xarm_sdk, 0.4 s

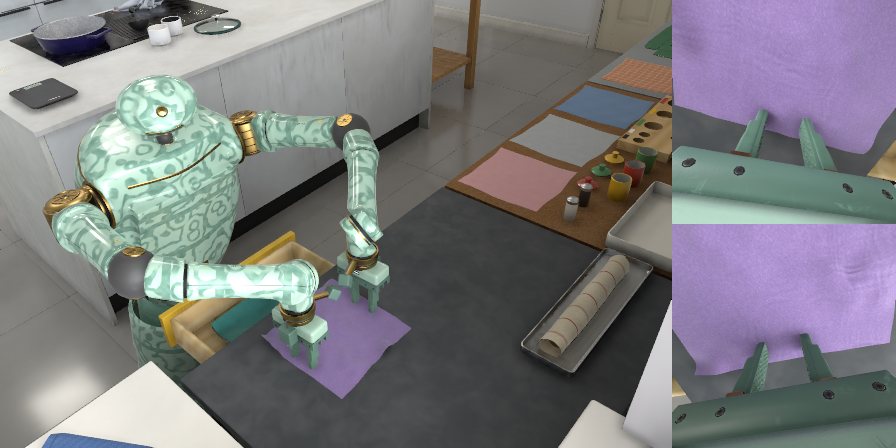R 646 -63 794, 0 0 -100, 100 6 0, 40. L 634 138 794, 0 -1 -100, -100 -6 0, 40. Base. Camera 1297 -563 1734, -58 55 -60, 72 69 -6
right.set_servo_cartesian([646.2, -62.6, 793.9, -179.8, 0.3, 93.3])
right.set_gripper_position(308)
left.set_servo_cartesian([633.7, 137.7, 793.8, 179.8, -0.4, -86.4])
left.set_gripper_position(308)
base.move(0.0, 0.0, 0.0)

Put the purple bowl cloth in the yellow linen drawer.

right.set_servo_cartesian([646.3, -62.3, 792.9, -179.8, 0.3, 93.3])
right.set_gripper_position(231)
left.set_servo_cartesian([634.2, 137.8, 791.9, 179.7, -0.4, -86.5])
left.set_gripper_position(231)
